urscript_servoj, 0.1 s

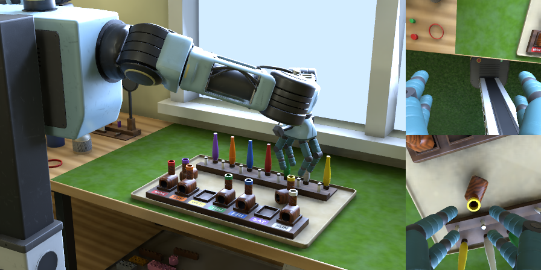R joints 49 63 -57 85 -107 84 128, 489 -402 879, 0 0 -100, 34 94 0, 40, tips 19 -28 131, 19 28 131, -19 27 131, -19 -27 131. L joints 94 62 -76 136 -75 101 -14, 323 181 1087, 0 0 -100, 0 -100 0, 112, tips 19 66 131, 19 -66 131, -19 -66 131, -19 66 131. Torso joints 738. Base. Camera -828 -816 1439, 84 43 -33, 46 -89 -1
servoj([0.8589, 1.0927, -1.0010, 1.4763, -1.8658, 1.4619, 2.2264]) # right
rq_move(164) # right
set_thumb([0.019, -0.028, 0.131]) # right
set_index([0.019, 0.028, 0.131]) # right
set_middle([-0.019, 0.027, 0.131]) # right
set_ring([-0.019, -0.027, 0.131]) # right
servoj([1.6470, 1.0742, -1.3252, 2.3794, -1.3170, 1.7586, -0.2371]) # left
rq_move(0) # left
set_thumb([0.019, 0.066, 0.131]) # left
set_index([0.019, -0.066, 0.131]) # left
set_middle([-0.019, -0.066, 0.131]) # left
set_ring([-0.019, 0.066, 0.131]) # left
set_torso([0.738])
set_base([0.000, 0.000, 0.0000])

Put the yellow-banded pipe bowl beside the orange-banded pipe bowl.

servoj([0.8533, 1.0938, -1.0019, 1.4793, -1.8695, 1.4537, 2.2283]) # right
set_base([0.000, 0.000, 0.0003])
